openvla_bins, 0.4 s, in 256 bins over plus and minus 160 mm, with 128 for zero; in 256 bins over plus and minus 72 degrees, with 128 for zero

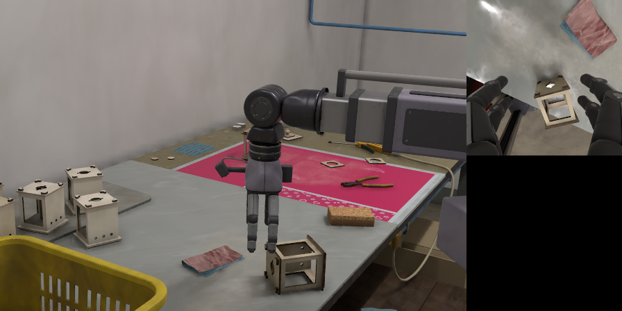R 52 146 1123, -4 96 28, 1 -28 96, 106, tips 18 -61 147, 18 61 147, -18 61 146, -18 -61 147. Camera 582, 3 -96 -29

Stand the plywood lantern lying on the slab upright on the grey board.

172 125 144 129 107 122 210 128 129 128 128 127 129 128 127 129 128 129 129
